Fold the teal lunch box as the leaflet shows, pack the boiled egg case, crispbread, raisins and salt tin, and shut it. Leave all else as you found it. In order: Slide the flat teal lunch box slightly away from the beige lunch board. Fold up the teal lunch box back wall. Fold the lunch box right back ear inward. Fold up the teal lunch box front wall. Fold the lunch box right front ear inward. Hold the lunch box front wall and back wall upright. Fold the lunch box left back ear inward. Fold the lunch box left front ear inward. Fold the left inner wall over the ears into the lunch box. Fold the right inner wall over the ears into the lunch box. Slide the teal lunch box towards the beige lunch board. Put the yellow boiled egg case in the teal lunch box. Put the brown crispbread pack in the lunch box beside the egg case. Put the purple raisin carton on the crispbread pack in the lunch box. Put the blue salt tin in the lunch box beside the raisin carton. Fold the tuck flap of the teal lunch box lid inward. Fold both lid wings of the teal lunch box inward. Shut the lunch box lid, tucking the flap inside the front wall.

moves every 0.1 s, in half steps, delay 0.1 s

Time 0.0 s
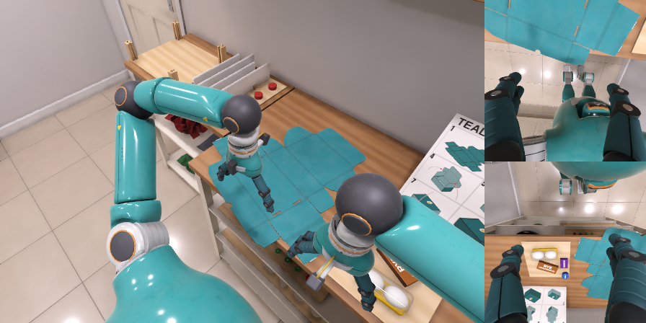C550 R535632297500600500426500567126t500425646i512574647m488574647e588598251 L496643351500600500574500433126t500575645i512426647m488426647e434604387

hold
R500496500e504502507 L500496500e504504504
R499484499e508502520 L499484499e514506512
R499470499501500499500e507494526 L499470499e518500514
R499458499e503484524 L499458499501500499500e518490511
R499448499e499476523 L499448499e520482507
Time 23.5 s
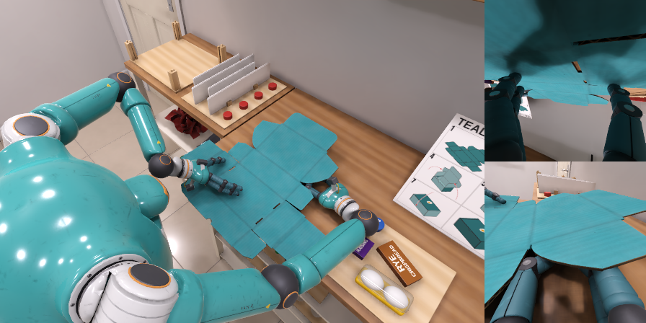C550 R549692395455526585585483550000t500497643i512500645m488500645e514669303 L482691399579555526464507593126t500576645i512426646m488426647e398632442

Li500499500
Rt500521486 Lt500498501
hold
Li500499500
R500496500504498493500
R499488501511492477500 Lt500498501
R496480502518486467500
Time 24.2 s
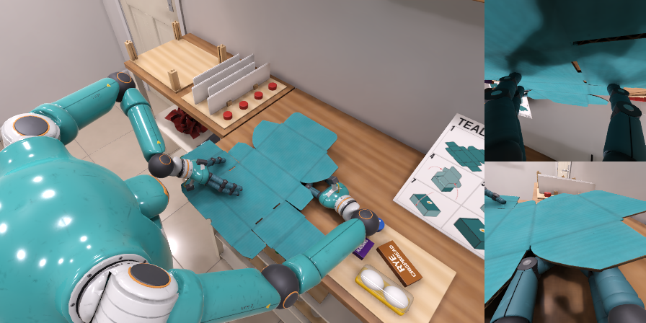C550 R549691395455525586584480550000t500498642i512500645m488500645e514669303 L481690399579555526464507593126t500575645i512426647m488426647e398632442

R494476500520484464500
R489474495523484467500
R483470489526482470500
R481468485529482472500
R481466485529482472500
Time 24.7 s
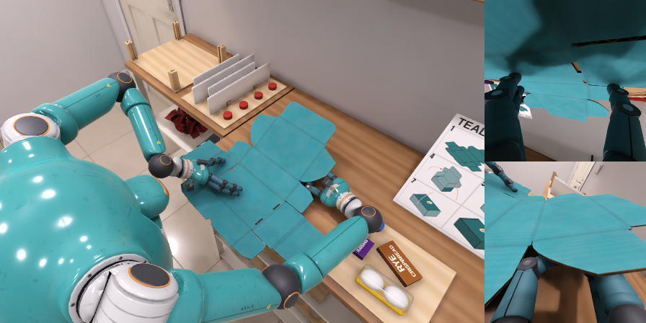C550 R546685394449521584565446553000t500499642i512500645m488500645e515669302 L481691399579555526464507593126t500575645i512426647m488426647e398632442

R477468484528482471500
R474472484523482470500
R471476484522480468500
R471476484522480465500
R470480482522482465500 Li500501500
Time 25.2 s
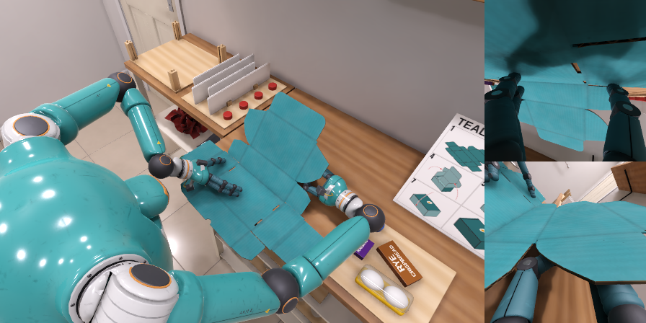C550 R540676390440516578537419545000t500499642i512500645m488500645e514670301 L481691399579555527464506593126t500575646i512425647m488426647e398632442

R468484481519482466500
R467486480519480466500t500516491i500487493m500487493
R468486478519480466500t500510495i500492496m500492496
R465490475517482464500t500504497i500497498m500497498 Lt500499501
R460494473516484463500t500498500i500502500m500501500 Li500502501
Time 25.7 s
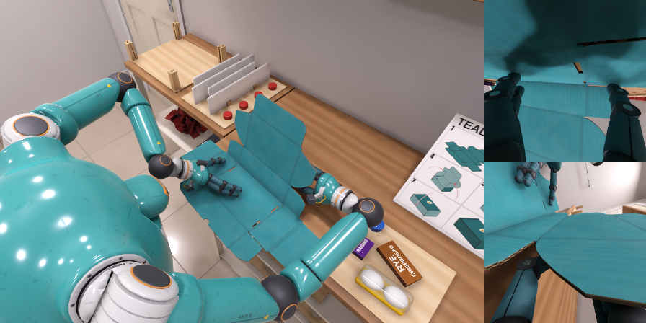C550 R531671384432523570501405531000t500498643i512500645m488500645e514672297 L481691399579555527464506593126t500575646i512425646m488426647e399632442

R455498471512488461500t500496501i500502501m500502501
R455504469510490460500i500502501m500502501
R457510467507492460500 Li500503501
R455516466503496462500t500498500
R454522464499498463500
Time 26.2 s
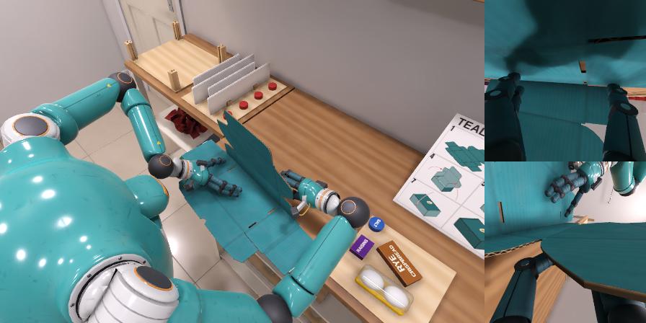C550 R520672375436540566462409519000t500494644i512504646m488502646e510678287 L481691399579555527464506593126t500575646i512425646m488426647e399632442

R457528464496500466500t500499500 Lt500498500i500503502
R470522474498500476500i500498499
R487510488498500490500t500504498i500494497m500497498
R499502499t500515492i500485493m500489494 Li500504501
Rt500518490i500483491m500486492 Li500504501
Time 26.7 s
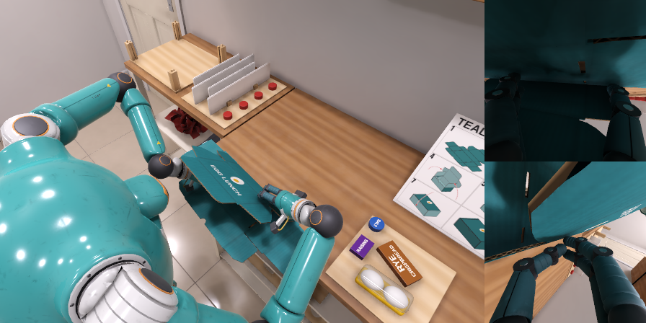C550 R511677368448556565440422520000t500494643i512505646m488503646e505682276 L481691399579555527464506593126t500575645i512425647m488426647e399632442

Rt500510495i500490495m500492496 Li500504501
Rt500502499i500496498m500497499
R510494510502500507500t500496502i500501501m500502502
R527482523503498520500t500496501m500502501 Li500504502
R540476533502498527500
